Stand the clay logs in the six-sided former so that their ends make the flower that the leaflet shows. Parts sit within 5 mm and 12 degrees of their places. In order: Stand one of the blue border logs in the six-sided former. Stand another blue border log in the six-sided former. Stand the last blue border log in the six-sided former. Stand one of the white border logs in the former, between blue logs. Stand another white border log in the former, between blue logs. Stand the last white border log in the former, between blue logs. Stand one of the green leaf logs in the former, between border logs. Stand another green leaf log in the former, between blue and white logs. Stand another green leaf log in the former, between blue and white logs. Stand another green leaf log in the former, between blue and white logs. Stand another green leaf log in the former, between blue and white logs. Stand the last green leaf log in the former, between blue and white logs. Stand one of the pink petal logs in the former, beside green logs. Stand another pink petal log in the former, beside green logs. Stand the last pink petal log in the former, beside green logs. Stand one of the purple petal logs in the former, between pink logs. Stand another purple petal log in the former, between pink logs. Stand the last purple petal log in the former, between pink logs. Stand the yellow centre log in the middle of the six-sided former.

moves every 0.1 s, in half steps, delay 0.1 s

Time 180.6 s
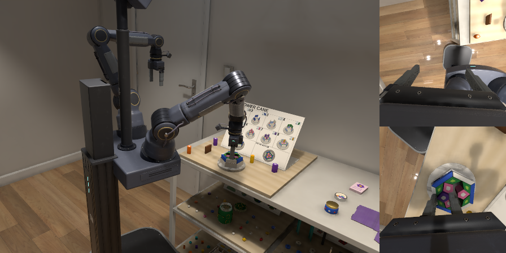C521 R562674594499600500521500598032e549565536 L456597665500600500556500417110e389532623

hold
hold
R502498500500502500500
R518484498500518500500
R536472494500536500500
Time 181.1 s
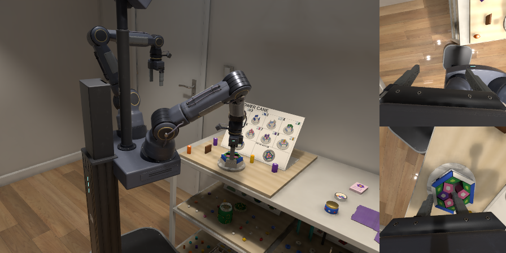C521 R562674594499600500522500598045e549565536 L456597665500600500556500417110e389532623

R561476491500558498500
R577490489500574500500
R585498488500582500500
R587498488500584500500
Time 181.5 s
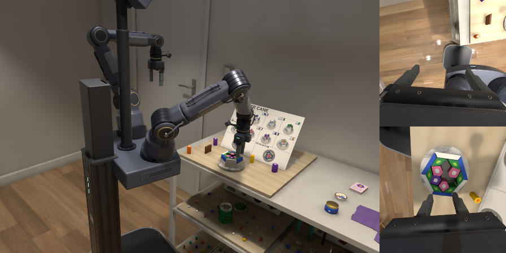C521 R576670592499600500563501578045e549565536 L456597665500600500556500417110e389532623

R587498488500584500500
R589498488500584498500
R585500488500582498500e518534518
R587498488500584498500
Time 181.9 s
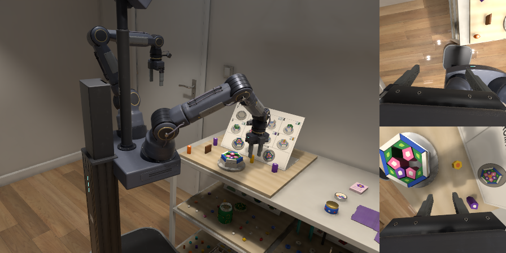C521 R595670590499600501596500527045e552571540 L456597665500600500556500417110e389533623

R587500488500584500500
R583500491500580500500
R567508490500566500500
R549514492500548498500
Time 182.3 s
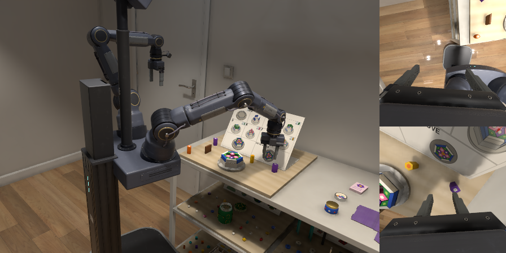C521 R611671588499600501597501475045e555578544 L456597665500600500556500417110e389533623

R526510495500526498500
R508502499
hold
hold
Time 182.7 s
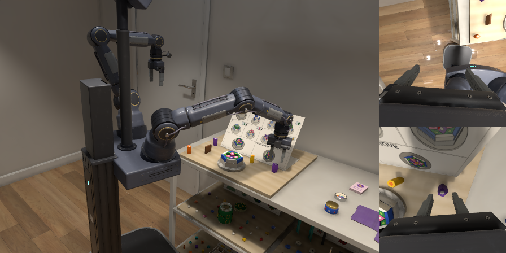C521 R618673587499600501589501454045e557584547 L456597665500600500556500417110e389533623

R500514500
R500528500498498498500
R500534500
R498526500
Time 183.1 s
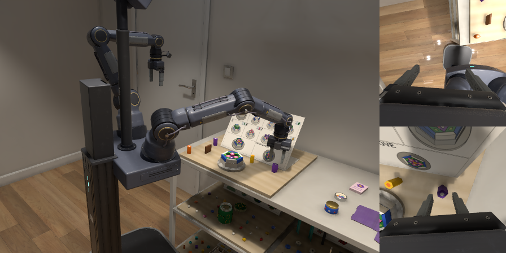C521 R618676587500600500589500454045e558585548 L456597665500600500556500417110e389533623

R498514498
hold
R498498500
hold
R498498500500500500479
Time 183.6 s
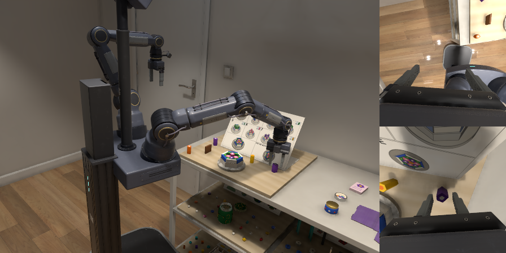C521 R618680587500600500589500455045e558587549 L456597665500600500556500417110e389533623

hold
hold
hold
hold
hold
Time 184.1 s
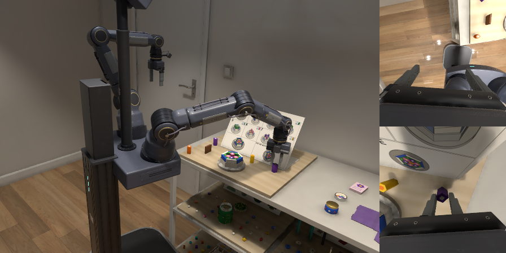C521 R618680587500600500589500455029e558587549 L456597665500600500556500417110e389533623

R498492500
R498464500
R498430500
R490408501500496500500
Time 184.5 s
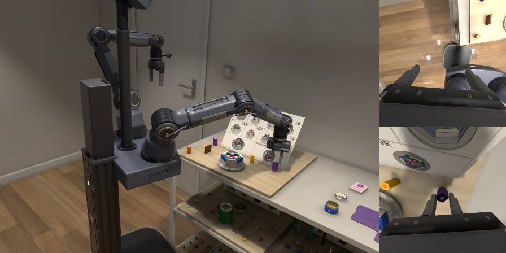C521 R618675587500600500589500455028e558586549 L456597665500600500556500417110e389533623

R472408505500490500500
R434440519500470500500
R395476532500452500500e469434475
R373496538498444500500
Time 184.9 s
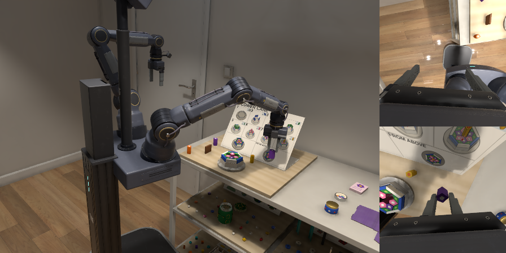C521 R606661591501600500596499473028e551569544 L456597665500600500556500417110e389533623

R371498538500442502500
R373498538500444502500
R375500536500444502500
R393506530498452500500
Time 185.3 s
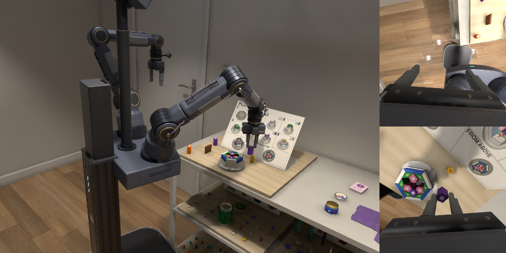C521 R583660598501600500600499509028e546561543 L456597665500600500556500417110e389533623

R424514521498466500500
R459510511500482502500
R484504504
hold
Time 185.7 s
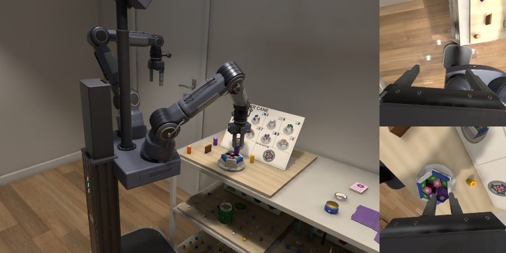C521 R569663602500600499595500531028e543558545 L456597665500600500556500417110e389533623

hold
R500512498502500500500
R500524498502498500500
R498536496
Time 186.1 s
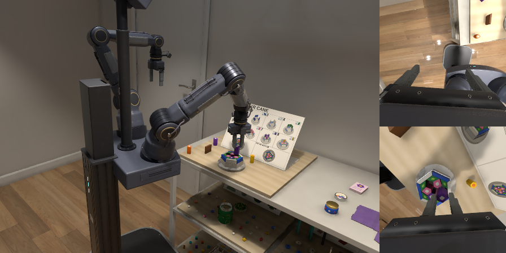C521 R569664602500600500595500531028e544558544 L456597665500600500556500417110e389533623

R500540498
R500542498
R502534498
R500518498
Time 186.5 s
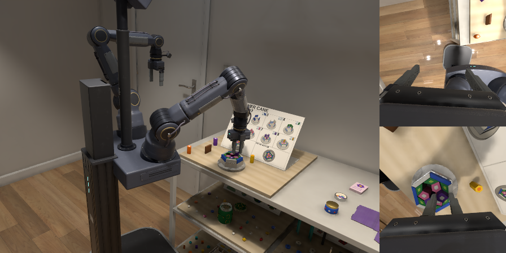C521 R570673602500600500595500531028e546562547 L456597665500600500556500417110e389533623

hold
hold
R498500500500500500517
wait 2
R500498498
